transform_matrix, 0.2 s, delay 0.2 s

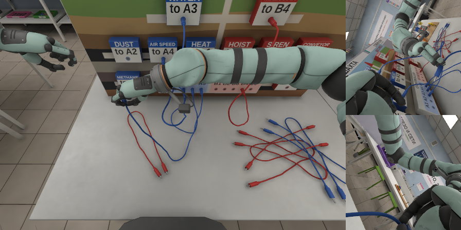R 443 130 202, 13 52 -84, -29 83 47, 0, tips 13 33 90, 16 45 92, 6 37 53. L 495 253 284, 32 -29 -90, -8 94 -33, 7, tips 14 -25 90, 15 -53 92, 5 -36 62. Base. Head 0 41. Camera 184 1 506, 60 0 -80, 0 -100 0
right matrix: -0.949 -0.288 0.129 0.443 -0.183 0.835 0.519 0.130 -0.257 0.469 -0.845 0.202; gripper: 0.000; thumb: 0.013 0.033 0.090; index: 0.016 0.045 0.092; middle: 0.006 0.037 0.053
left matrix: -0.945 -0.076 0.318 0.495 -0.175 0.939 -0.294 0.253 -0.276 -0.334 -0.901 0.284; gripper: 0.007; thumb: 0.014 -0.025 0.090; index: 0.015 -0.053 0.092; middle: 0.005 -0.036 0.062
base: 0.000 0.000 0.000
head: -0.001 0.721

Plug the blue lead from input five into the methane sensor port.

right matrix: -0.966 0.046 0.255 0.520 0.195 0.777 0.598 0.168 -0.171 0.627 -0.760 0.139; thumb: 0.016 0.043 0.085; index: 0.019 0.034 0.085
left matrix: -0.950 -0.049 0.308 0.500 -0.150 0.937 -0.315 0.268 -0.273 -0.346 -0.898 0.272; middle: 0.005 -0.037 0.062
head: 0.002 0.721
